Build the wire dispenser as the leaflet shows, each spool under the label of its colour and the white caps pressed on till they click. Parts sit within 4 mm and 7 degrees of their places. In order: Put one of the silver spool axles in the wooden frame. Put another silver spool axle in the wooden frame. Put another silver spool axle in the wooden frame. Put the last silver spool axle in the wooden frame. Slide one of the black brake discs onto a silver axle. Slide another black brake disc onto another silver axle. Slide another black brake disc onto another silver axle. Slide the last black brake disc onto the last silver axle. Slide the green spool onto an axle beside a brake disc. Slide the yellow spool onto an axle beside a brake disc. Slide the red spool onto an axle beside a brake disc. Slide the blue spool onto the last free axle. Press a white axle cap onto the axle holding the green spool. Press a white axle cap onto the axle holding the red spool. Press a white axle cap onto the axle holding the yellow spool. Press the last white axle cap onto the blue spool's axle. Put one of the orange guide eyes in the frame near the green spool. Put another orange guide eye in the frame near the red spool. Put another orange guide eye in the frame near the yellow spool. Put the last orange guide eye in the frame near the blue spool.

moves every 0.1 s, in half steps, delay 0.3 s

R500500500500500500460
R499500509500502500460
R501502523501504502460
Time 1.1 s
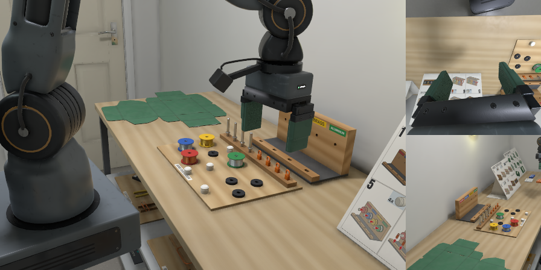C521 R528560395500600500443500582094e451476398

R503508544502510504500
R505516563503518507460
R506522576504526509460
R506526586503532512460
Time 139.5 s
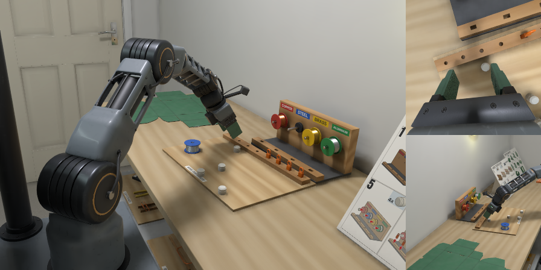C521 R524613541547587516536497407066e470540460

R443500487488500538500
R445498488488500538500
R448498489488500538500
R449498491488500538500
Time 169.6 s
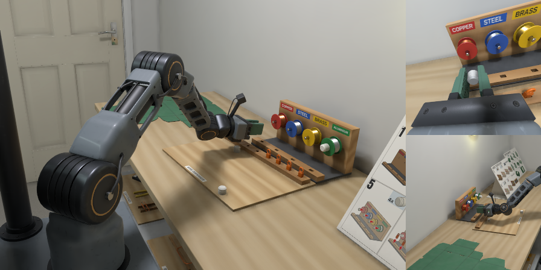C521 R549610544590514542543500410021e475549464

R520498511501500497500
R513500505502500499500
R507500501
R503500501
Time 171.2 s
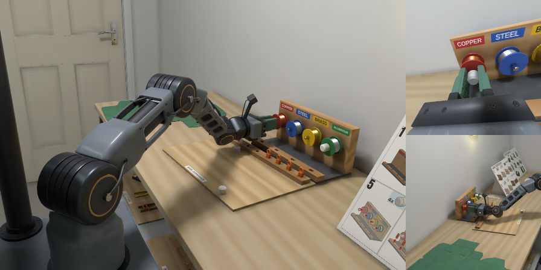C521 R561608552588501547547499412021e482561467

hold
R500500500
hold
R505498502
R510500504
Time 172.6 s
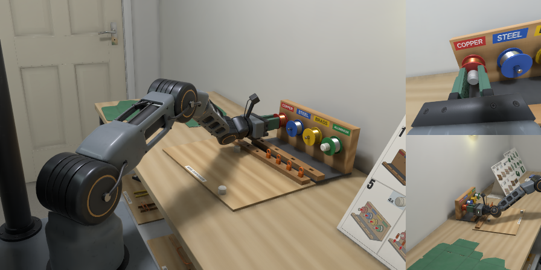C521 R563608554589500546546499411021e483565468

R493500494
R491500495
R494500496
hold
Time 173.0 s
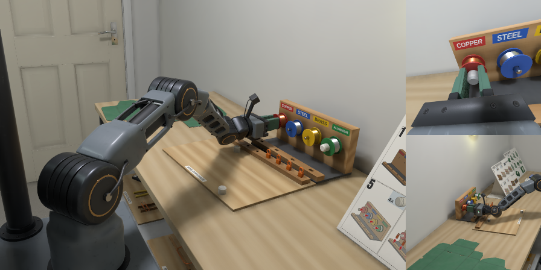C521 R562608553588501547547499412021e483563467

hold
hold
R504500500
R510500502
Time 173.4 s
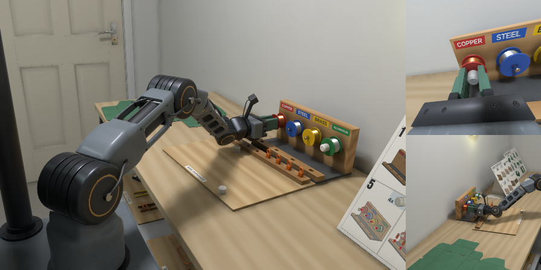C521 R561608553588501547547499412021e482562467

R510498504
R508498503
hold
hold
R503500501500500500515
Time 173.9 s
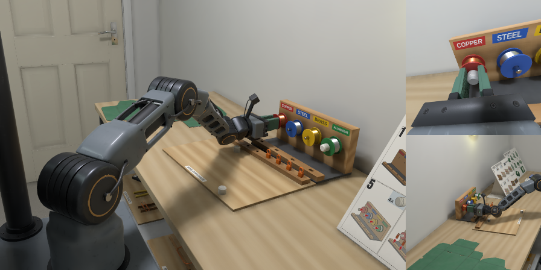C521 R563608553588501547547499412021e483563467

hold
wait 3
R502500499
R499500498
R488500492
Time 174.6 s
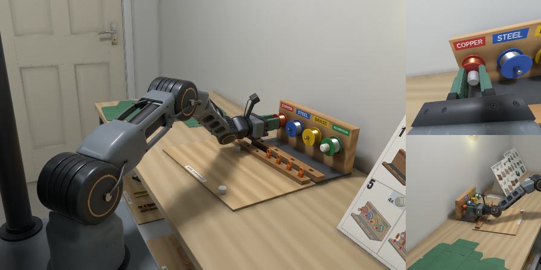C521 R563608554588501547547499412029e483564467

R477500486499500503500
R469500478496504510500
R470504469491508521500
R469506463488510529500
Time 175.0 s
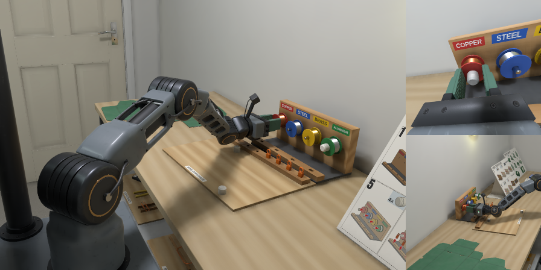C521 R562608553588501547547499412036e482562467

R470506459485510532500
R470506454486510534500
R471506451485512537500
R472508449485512537500
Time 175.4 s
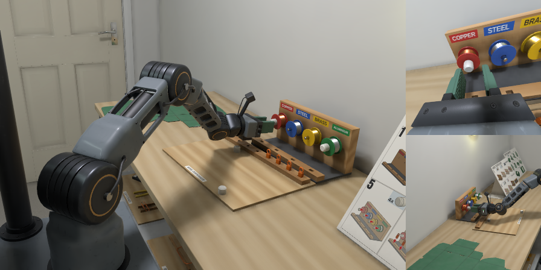C521 R555609546589515542543500410036e478552464

R469508448485510537500
R469508446486508538500
R468506444488508538500
R469506441488508538500
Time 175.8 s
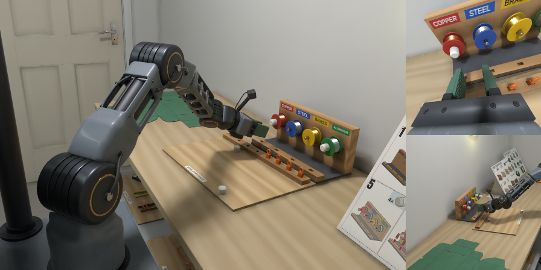C521 R549610536585542532535500406036e475541458

R470506439488508538500
R467506438486508538500
R465506437486506538500
R467506436488506540500
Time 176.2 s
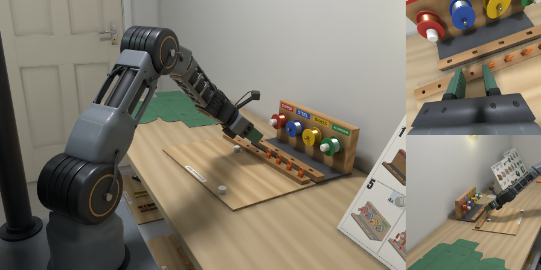C521 R542611524572565522530500404036e472532451

R466506434490506539500
R466504434490504539500
R464502435490504539500
R466502434490504539500
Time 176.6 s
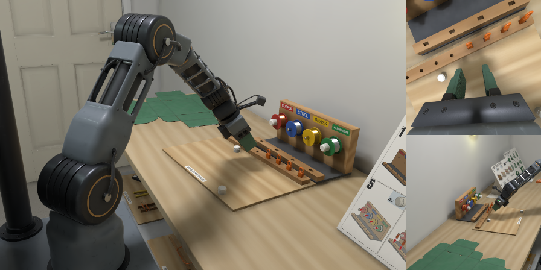C521 R535613510552584512525498403036e471525443

R466502434491504541500
R466502434491502541500
R466500434493502540500
R466502434493502540500
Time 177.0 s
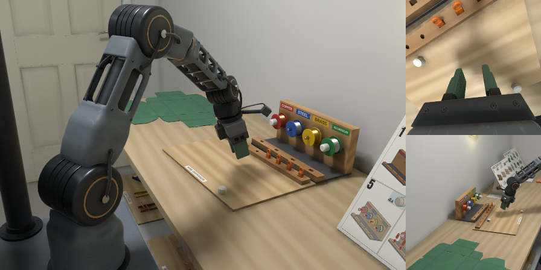C521 R528613496528596504522498402036e471521436

R467502436493504540500
R470504439494502537500
R472502443494502537500
R477506451496502532500
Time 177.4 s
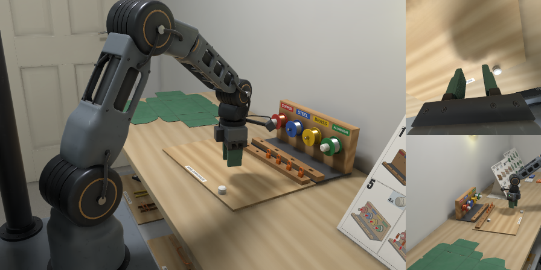C521 R520613482499600498520499402036e471519430

R483512464497502523500
R489518479497500514500
R495522489497500508500
R498518496
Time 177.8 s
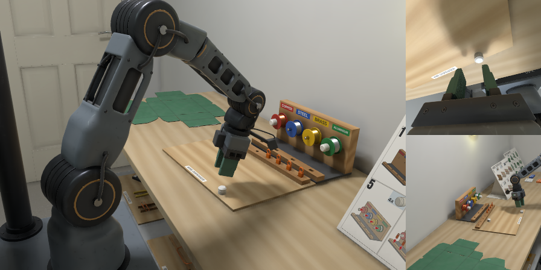C521 R514614470473596495518500402036e474518427

R500510500
hold
hold
hold
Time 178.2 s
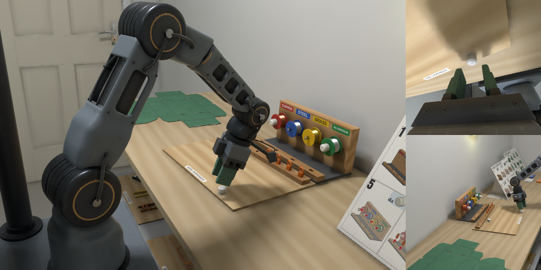C521 R512618466466594493518499402036e477520428

R500516500
R498530501
R498536501501500502500
R500530500
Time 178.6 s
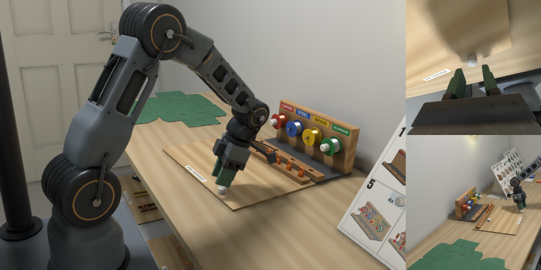C521 R512619467467594493518499402036e477520428

R502520499
R500512500
hold
hold
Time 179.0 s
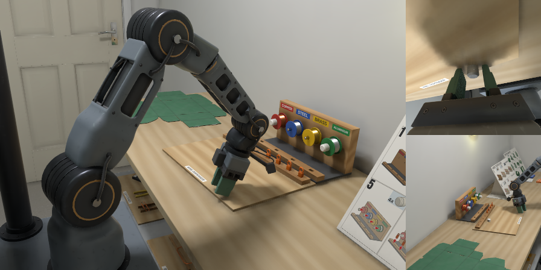C521 R512626467466594494518500402036e480522430

R500506500500500500464
hold
hold
hold
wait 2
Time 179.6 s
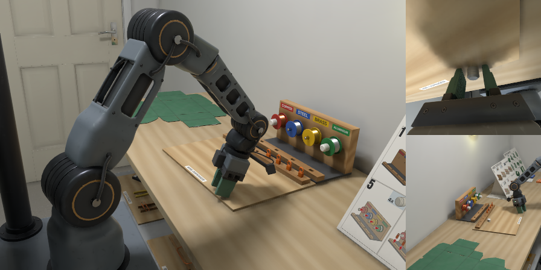C521 R512626467466594493518499402036e480523430

R498502501
R498492501500500500500
R501482502501500497500
R506480504501500487500
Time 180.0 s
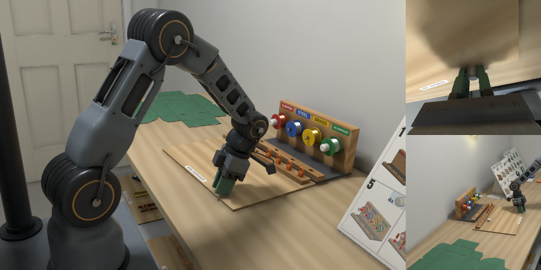C521 R512626467466594493518499402021e480523430

R512486508502498478500
R519494514500498470500
R524496516501498465500
R526494520502498462500
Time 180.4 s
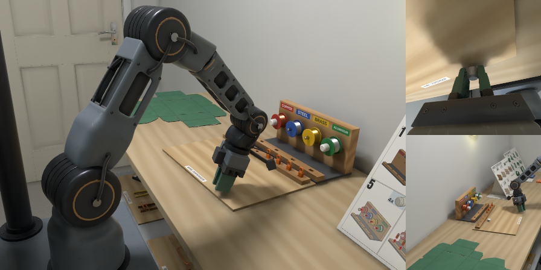C521 R513624467470595494518499402021e478521429

R526494522502498462500
R530494524502496464500
R532492525504496464500
R534490529506496463500
